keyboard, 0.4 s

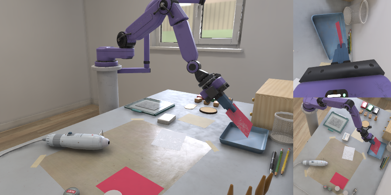R 319 255 698, 61 68 -40, 57 -73 -38, 2. Camera 365, 0 28 96, 100 0 0

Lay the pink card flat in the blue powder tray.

> d24 f4 s7 e1 l1 x1
